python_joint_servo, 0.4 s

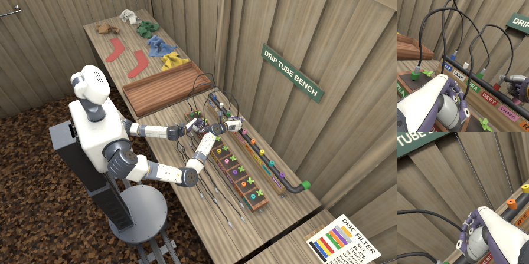R joints 44 14 -47 70 -15 -37 134, 781 -63 1013, 67 64 -37, 70 -72 1, 0, tips 18 38 105, 19 53 107, 7 44 66, -10 40 59, -21 40 53. L joints 10 6 -40 93 -54 -46 138, 603 11 933, 75 -55 -36, -62 -77 -12, 0, tips 19 -37 105, 20 -50 107, 7 -43 68, -10 -40 60, -21 -40 55. Torso joints 786. Base. Camera 92 -844 2204, 28 53 -80, 88 -48 -1
right.servo_j([0.767, 0.252, -0.828, 1.225, -0.266, -0.652, 2.340])
right.gripper.move(0.000)
right.move_thumb(0.018, 0.038, 0.105)
right.move_index(0.019, 0.053, 0.107)
right.move_middle(0.007, 0.044, 0.066)
right.move_ring(-0.010, 0.040, 0.059)
right.move_little(-0.021, 0.040, 0.053)
left.servo_j([0.176, 0.101, -0.697, 1.624, -0.944, -0.801, 2.417])
left.gripper.move(0.000)
left.move_thumb(0.019, -0.037, 0.105)
left.move_index(0.020, -0.050, 0.107)
left.move_middle(0.007, -0.043, 0.068)
left.move_ring(-0.010, -0.040, 0.060)
left.move_little(-0.021, -0.040, 0.055)
torso.move(0.786)
base.move(0.000, 0.000, 0.000)

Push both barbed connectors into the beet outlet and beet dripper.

right.servo_j([0.771, 0.205, -0.836, 1.066, -0.343, -0.553, 2.414])
right.move_thumb(0.022, 0.065, 0.085)
right.move_index(0.025, 0.028, 0.086)
right.move_middle(0.007, 0.045, 0.062)
right.move_ring(-0.010, 0.041, 0.057)
right.move_little(-0.021, 0.041, 0.051)
left.servo_j([0.196, 0.080, -0.687, 1.506, -0.997, -0.748, 2.497])
left.move_thumb(0.021, -0.063, 0.086)
left.move_index(0.026, -0.026, 0.086)
left.move_middle(0.007, -0.043, 0.063)
left.move_ring(-0.010, -0.041, 0.057)
left.move_little(-0.021, -0.041, 0.052)
torso.move(0.785)
